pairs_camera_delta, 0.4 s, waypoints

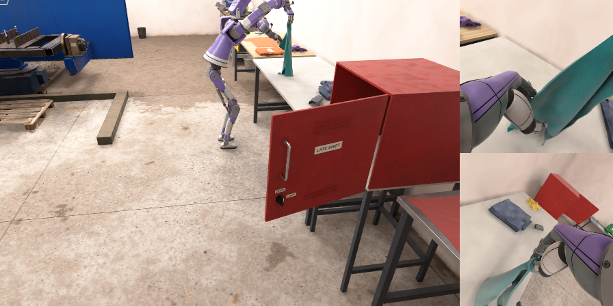R 545 -1177 2967, 0 87 49, 31 47 -83, 0, tips 14 43 122, 21 56 125, 4 56 124, -12 52 122. L 485 -1034 3099, 46 86 -21, -65 17 -74, 42, tips 15 -19 124, 21 -75 126, 4 -75 125, -13 -75 122. Base. Camera 1742, 0 -87 -50

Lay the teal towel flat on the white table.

R: position x=+0 y=+0 z=+0 thumb thumb_x=+3 thumb_y=+14 thumb_z=-6 index index_x=+0 index_y=-13 index_z=-5 middle middle_x=+1 middle_y=-3 middle_z=-1 ring ring_x=+0 ring_y=+0 ring_z=+0 | L: position x=-1 y=+5 z=+9 grip=-7 thumb thumb_x=+0 thumb_y=-3 thumb_z=+0 index index_x=+0 index_y=+5 index_z=+0 middle middle_x=+0 middle_y=+4 middle_z=+0 ring ring_x=+0 ring_y=+5 ring_z=+0 | base forward=+0 left=+0 turn_left=+0.0
